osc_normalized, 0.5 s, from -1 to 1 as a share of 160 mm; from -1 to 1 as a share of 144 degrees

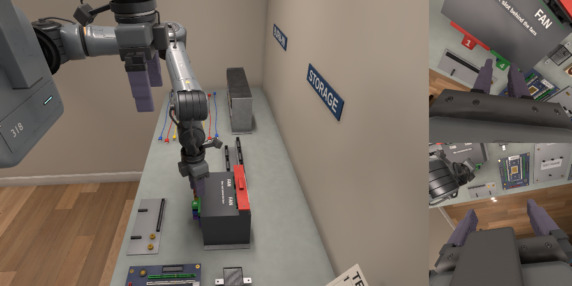R 381 -88 597, 0 0 -100, 0 -100 0, 94. L 433 61 197, 1 0 -100, 45 -90 0, 30. Base. Camera 499 -557 806, -1 82 -58, 100 -2 -4

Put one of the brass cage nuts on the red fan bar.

[0.000, 0.000, 0.000, 0.000, 0.000, 0.000, -1.00, -0.723, -0.142, -0.461, 0.000, -0.002, 0.265, 0.36, 0.000, 0.000, 0.000]
